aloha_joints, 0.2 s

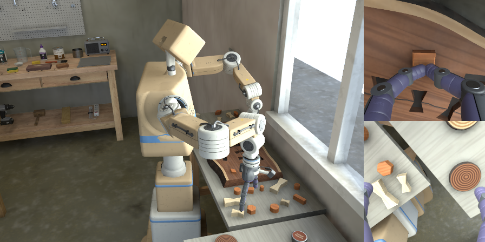R joints 115 67 -114 123 -84 7 -95, 301 -402 167, 0 0 -100, -50 -87 0, 126, tips 0 -74 146, 0 74 147. L joints 98 8 -124 84 -57 11 -68, 417 146 66, 1 -1 -100, 58 -81 1, 0, tips 0 8 145, 0 -4 145. Torso joints 591. Base. Camera 82 -1409 996, -2 89 -45, 100 0 -4
[1.715, 0.146, -2.169, 1.461, -0.994, 0.188, -1.186, 0.00, 0.000, 0.008, 0.145, 0.000, -0.004, 0.145, 2.005, 1.162, -1.993, 2.148, -1.457, 0.121, -1.660, 1.00, 0.000, -0.074, 0.146, 0.000, 0.074, 0.147, 0.591, 0.000, 0.000, 0.000]

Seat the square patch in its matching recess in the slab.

[1.747, 0.188, -2.156, 1.523, -1.022, 0.190, -1.161, 0.05, 0.000, 0.020, 0.146, 0.000, -0.017, 0.146, 2.010, 1.168, -1.992, 2.158, -1.462, 0.122, -1.657, 1.00, 0.000, -0.074, 0.146, 0.000, 0.074, 0.147, 0.591, 0.000, 0.000, 0.001]
